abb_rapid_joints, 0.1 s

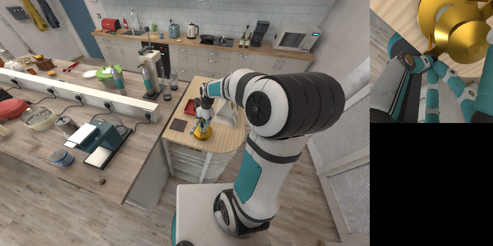R joints -7 12 115 -1 52 124, 521 56 181, 3 -1 -100, -44 -90 0, 3, tips 0 -9 146, 111 -36 131, 8 6 146, -4 9 146, -111 -36 131. Torso joints 735. Base. Camera 17 184 777, 65 -2 -76, -2 -100 0
MoveAbsJ [-7.1,11.7,114.6,-0.8,52.4,123.9], vmax, fine, tool0;
g_MoveTo 3.4;
Set_thumb [0.0,-9.1,145.6];
Set_index [111.4,-36.4,130.5];
Set_middle [8.0,5.7,145.6];
Set_ring [-3.9,9.4,145.5];
Set_little [-111.2,-36.1,130.8];
Set_torso [734.7];
Set_base [0.0,0.0,0.0];

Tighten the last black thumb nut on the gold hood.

MoveAbsJ [-7.3,12.3,115.2,-0.9,51.4,150.7], vmax, fine, tool0;
g_MoveTo 10.0;
Set_thumb [0.0,-15.1,148.6];
Set_index [113.2,-37.1,129.2];
Set_middle [6.0,10.7,146.6];
Set_ring [-7.9,8.4,147.5];
Set_little [-113.0,-36.7,128.9];
Set_base [0.1,0.0,0.0];
